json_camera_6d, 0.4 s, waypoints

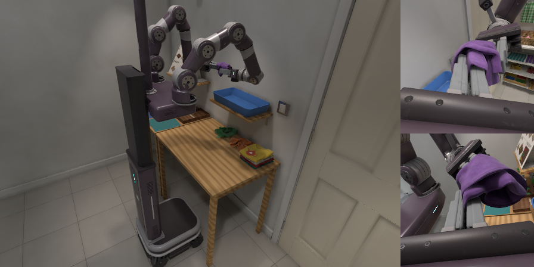R 132 -371 1327, -76 -30 57, 63 -16 76, 7. L 131 -410 1364, 92 26 -30, -40 68 -61, 7. Base. Camera 951, 2 -86 -50
{"right": {"position": [0.132, -0.371, 1.327], "rotation": [0.134, -0.940, -0.315, 0.630, -0.164, 0.759], "gripper": 0.007}, "left": {"position": [0.131, -0.410, 1.364], "rotation": [-0.045, -0.681, -0.731, -0.396, 0.684, -0.613], "gripper": 0.007}, "base": [0.000, 0.000, 0.000]}

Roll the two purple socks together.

{"right": {"position": [0.131, -0.369, 1.329], "rotation": [0.106, -0.929, -0.353, 0.634, -0.211, 0.744], "gripper": 0.006}, "left": {"position": [0.130, -0.410, 1.364], "rotation": [-0.045, -0.681, -0.731, -0.396, 0.684, -0.613], "gripper": 0.007}, "base": [0.000, 0.000, 0.000]}
